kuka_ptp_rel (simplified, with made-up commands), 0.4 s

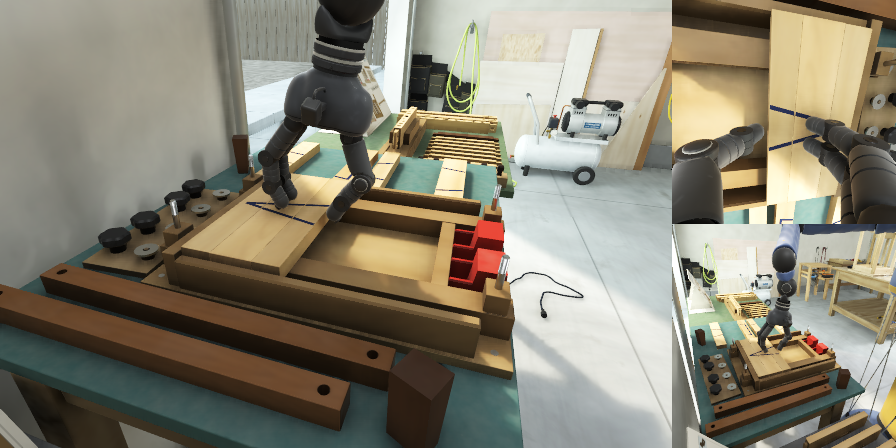R joints 85 32 -108 108 -66 -20 149, 721 -85 85, 19 6 -98, 95 25 20, 53, tips 0 -38 176, 15 37 178, -15 37 178. Torso joints 846. Base. Camera 416 316 310, 49 -74 -46, -83 -55 1

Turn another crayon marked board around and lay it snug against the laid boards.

PTP_REL {A1 2.46, A2 -1.41, A3 0.30, A4 -4.35, A5 -4.16, A6 9.68, A7 -1.38}
GRIP(56.7)
